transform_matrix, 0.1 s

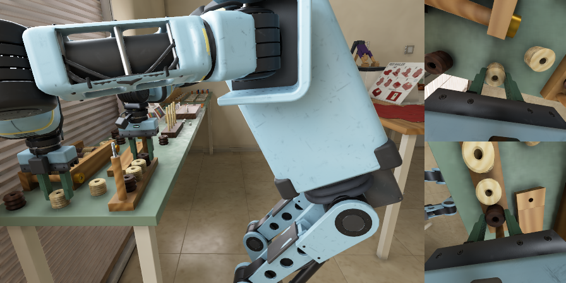R 433 68 832, 0 -1 -100, 95 32 0, 39. L 537 291 811, 1 0 -100, -95 -31 -1, 39. Base. Camera -5 670 1109, 30 -90 -32, -95 -30 -5
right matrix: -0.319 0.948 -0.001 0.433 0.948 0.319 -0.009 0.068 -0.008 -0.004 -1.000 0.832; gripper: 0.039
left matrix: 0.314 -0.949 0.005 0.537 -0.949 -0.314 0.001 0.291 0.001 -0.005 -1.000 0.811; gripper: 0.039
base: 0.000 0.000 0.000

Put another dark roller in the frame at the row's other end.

right gripper: 0.054
left matrix: 0.315 -0.949 0.004 0.537 -0.949 -0.315 0.001 0.292 0.000 -0.004 -1.000 0.810; gripper: 0.029
